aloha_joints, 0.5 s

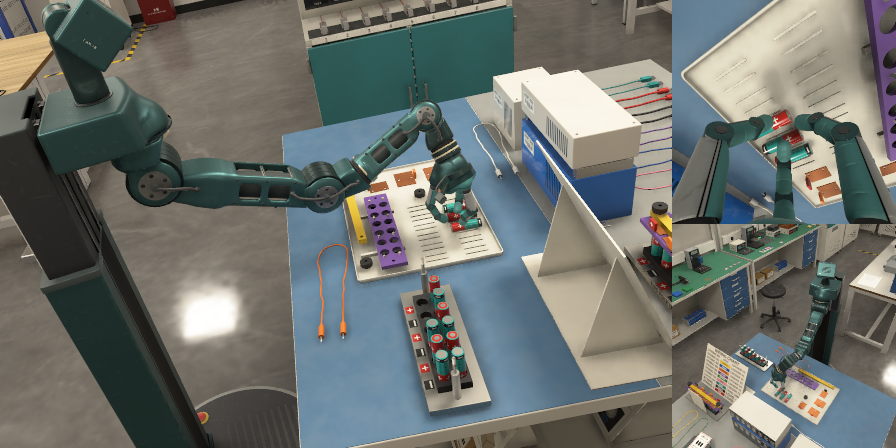R joints 2 60 58 -33 -100 -121, 668 -66 51, 2 9 -100, -32 94 8, 30, tips 0 -24 152, 20 12 153, -20 12 152. Torso joints 517. Base. Camera 202 -1139 880, 15 81 -57, 94 -29 -18
[0.035, 1.052, 1.014, -0.571, -1.748, -2.108, 0.21, 0.000, -0.024, 0.152, 0.020, 0.012, 0.153, -0.020, 0.012, 0.152, 0.517, 0.000, 0.000, 0.000]

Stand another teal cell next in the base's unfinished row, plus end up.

[0.032, 1.038, 0.984, -0.574, -1.721, -2.077, 0.21, 0.000, -0.024, 0.152, 0.021, 0.012, 0.153, -0.021, 0.012, 0.152, 0.517, 0.000, 0.000, 0.000]
